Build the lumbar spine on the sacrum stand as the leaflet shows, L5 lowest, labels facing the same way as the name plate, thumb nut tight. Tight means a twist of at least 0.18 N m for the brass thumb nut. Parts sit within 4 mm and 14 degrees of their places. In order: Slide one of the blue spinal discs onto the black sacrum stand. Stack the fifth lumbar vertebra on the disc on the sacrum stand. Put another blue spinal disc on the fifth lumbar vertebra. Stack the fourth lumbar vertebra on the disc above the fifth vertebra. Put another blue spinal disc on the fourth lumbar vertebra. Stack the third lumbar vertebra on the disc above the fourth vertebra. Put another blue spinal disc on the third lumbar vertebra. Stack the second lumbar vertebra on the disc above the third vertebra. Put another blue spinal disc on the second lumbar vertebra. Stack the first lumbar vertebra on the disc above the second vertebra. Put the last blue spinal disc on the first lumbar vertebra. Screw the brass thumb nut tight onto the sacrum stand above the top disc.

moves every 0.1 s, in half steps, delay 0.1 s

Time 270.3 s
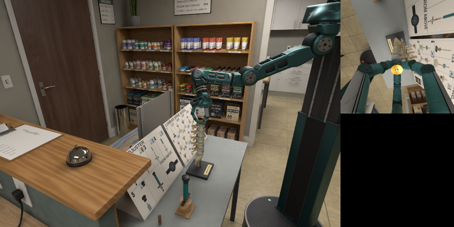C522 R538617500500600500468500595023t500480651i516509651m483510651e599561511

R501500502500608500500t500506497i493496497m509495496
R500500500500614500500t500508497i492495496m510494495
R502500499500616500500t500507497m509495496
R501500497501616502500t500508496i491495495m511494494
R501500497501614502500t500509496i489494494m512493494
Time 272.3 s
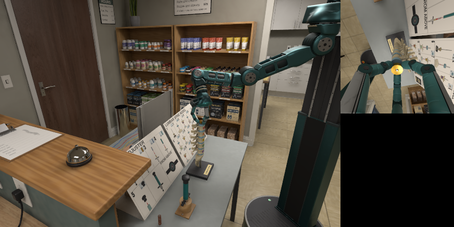C522 R538617500500600500467500595023t500480651i516509651m482510651e599561511

R500500500500602500500i488493494
R500500500500612500500
R500500500500614500500
R500500500501614502500
R500500500501616502500
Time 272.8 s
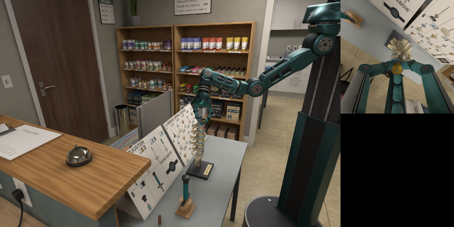C522 R538617500500600500546500589022t500481651i516509651m483510651e609576510

R502500499500614500500
R501500497500584500500
R497500499503540501500
hold
hold
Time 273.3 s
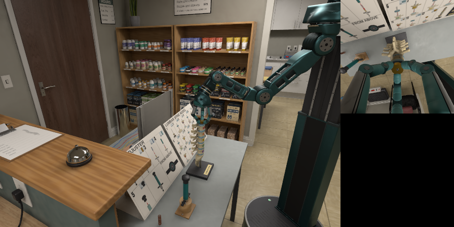C522 R537617500500600500595500530021t500482651i517510651m483510651e616584505

R501500504500504500500t500507496m511493494
R501500504500506500500t500503498i494497497m505497497
R501502504500502500500t500501500i501500500m500500501
R501502504500492500500t500499500m499500500
R503502503499462498500t500499500i502501500m499500500
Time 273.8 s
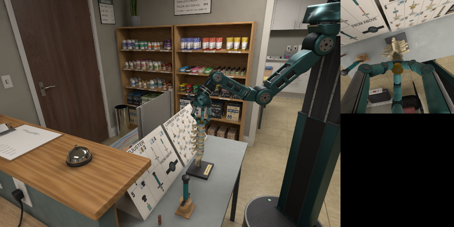C522 R537617500500600500596500529023t500480651i517510651m482510651e616584505

R503502501499430498500
R501500502500414500500
R500500500500410500500
R500500500500410500500
R500498500497410499500t500503499
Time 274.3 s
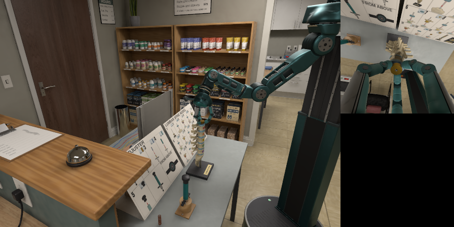C522 R538617501500600501565499576027t500477652i519511651m481511651e612580509

R501498502497412499500
R501498502500412500500
R501500502500412500500
R500498500500416500500t500499500i500500501m499501500
R500498500499440498500t500498501i498499501m498501501
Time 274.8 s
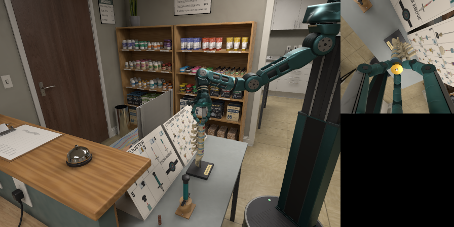C522 R538617501499600500491499600027t500478652i519511651m481511652e602567511

R500498500500470500500
Ri497498501
R500500500500502500500t500504499i496497498m505497498
R500500500500518500500t500513495i485491492m516491492
R500500500500532500500t500520490i476486484m525486485
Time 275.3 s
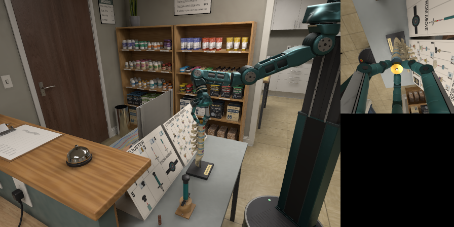C522 R538617501500600500464500593027t500477652i517510653m480512652e597559511

R499500498500540500500t500515493i481489489m520488489
R500498500500540500500t500517491i479488486m523487486
R500498500498528501500t500518491i476486484m526485484
Rt500520489i473485481m528484481
Rt500520490i474485482m529483481
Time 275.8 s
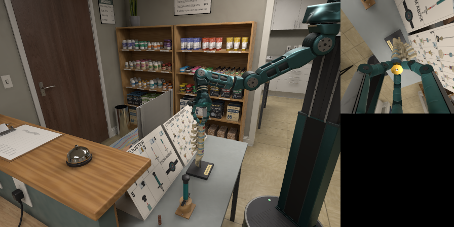C522 R538617501500600500493500600024t500480651i516509651m480511652e602566511

Ri474486482
R502498499501504502500t500519490i474486482
R502500499501518502500
R504500499498534501500
R504500499498544501500i475487483m530483480
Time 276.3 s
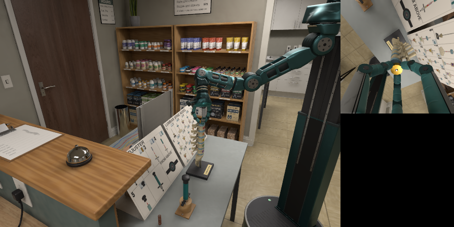C522 R537617501500600501504499600024t500481651i515509651m480512652e603569511

R504498499498544501500i474487482m530483479
R504498499499530503500t500518491i474487483
Ri474487482m530483479
Ri474487482m530484479
Ri473487482m530484479
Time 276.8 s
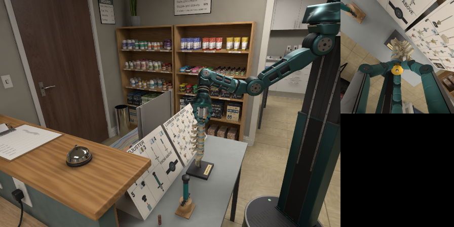C522 R538617500500600500525500597023t500482650i516509651m481511652e606573511

Ri473487482m530484479
R504498501500504500500i473487482m530484479
R504498501500518500500t500516492i473487482m531484479
R504498501501534502500i473488482m531484479
R504498501499542503500i472488482m530484479
R504498501499542503500i472488482m530485479
